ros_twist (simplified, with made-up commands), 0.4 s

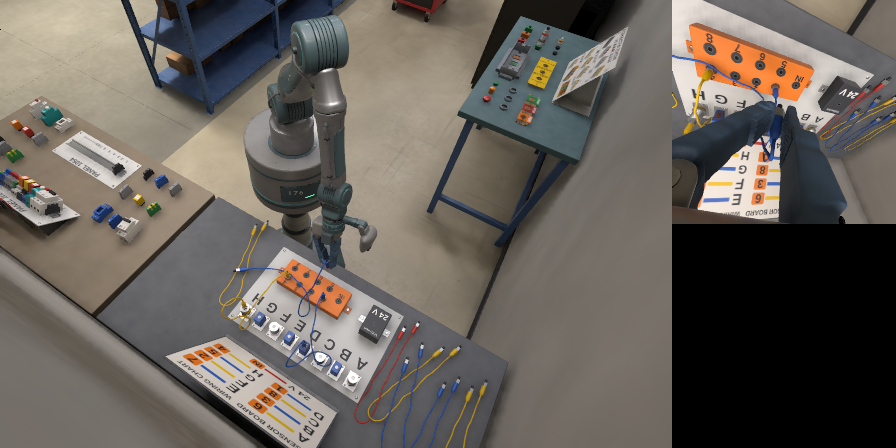R 496 30 195, 37 -9 -92, 64 75 18, 12. Base. Camera 1019 -147 1254, -52 18 -84, 25 97 5

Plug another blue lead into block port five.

twist: {linear: {x: 0.032, y: 0.027, z: -0.188}, angular: {x: -0.39, y: -0.07, z: -0.21}}
gripper: {position: 0.000}
cmd_vel: {linear: {x: 0.000, y: 0.000}, angular: {z: 0.000}}
